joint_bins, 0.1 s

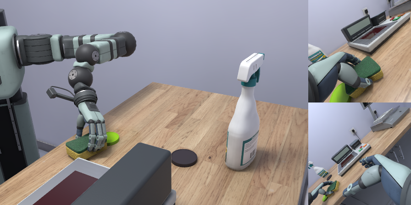R joints 137 36 24 122 -28 14 25, 506 -21 147, 1 99 -13, 98 -4 -21, 81, tips 13 -10 103, 18 89 104, 3 90 105, -11 90 102. L joints 97 80 91 126 57 34 -19, 510 316 27, 36 -28 -89, -86 -48 -19, 49, tips 14 -7 105, 18 -68 106, 3 -68 105, -11 -66 103. Torso joints 663. Camera 1254 307 483, -87 24 -42, 27 96 -3

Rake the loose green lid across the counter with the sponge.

128 128 128 128 128 128 128 255 128 128 128 128 128 128 128 128 128 128 128 128 128 140 127 129 122 122 118 106 128 128 128 128 128 128 128 128 128 128 128 128 128
